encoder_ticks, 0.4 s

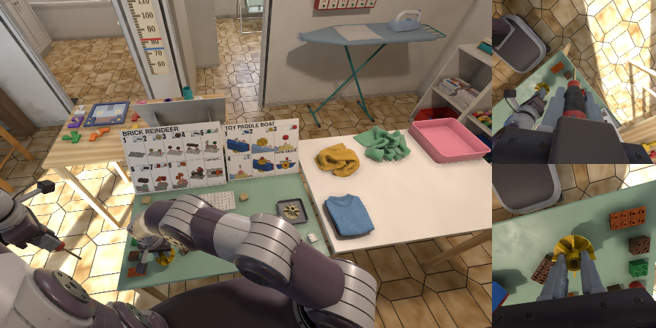R joints -55 62 28 50 0 38 61, 346 224 76, 1 1 -100, 10 100 1, 23. L joints 43 10 24 100 2 46 85, 330 437 333, 2 -2 -100, 78 63 0, 30. Torso joints 769. Base. Camera 18 -10 900, 63 -12 -77, -19 -98 0
1419,2758,2370,2622,2048,2478,2741,23,2540,2159,2322,3188,2069,2569,3010,30,769,0,0,2048

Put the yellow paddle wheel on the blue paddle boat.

1519,2529,2463,2817,2047,2427,2640,0,2540,2159,2321,3188,2069,2569,3010,21,769,0,0,2048
